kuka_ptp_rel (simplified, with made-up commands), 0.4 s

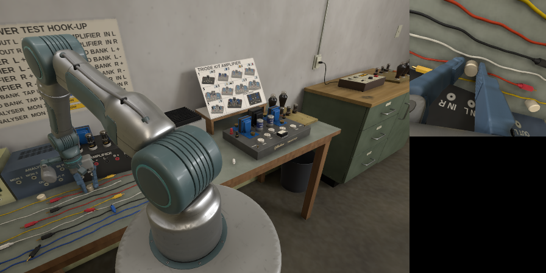R joints -6 59 87 0 33 22, 641 63 -5, 1 0 -100, 27 96 0, 26. Torso joints 253. Base. Camera -216 179 589, 62 -62 -49, -73 -68 -7

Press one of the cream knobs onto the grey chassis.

PTP_REL {A1 1.44, A2 -4.45, A3 4.10, A4 0.04, A5 0.33, A6 -1.47}
GRIP(0.0)
